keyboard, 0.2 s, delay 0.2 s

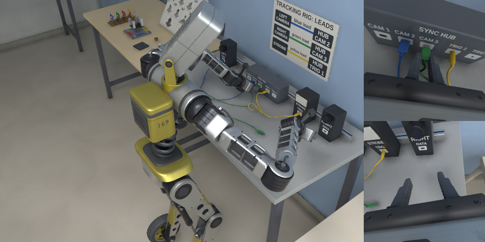R 462 1097 1209, 54 67 51, 69 0 -73, 54. L 314 1179 1679, 67 62 41, 53 0 -85, 17. Base. Camera 1226, -4 64 77, 100 6 0

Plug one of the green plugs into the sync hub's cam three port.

L> d3 w2 x9
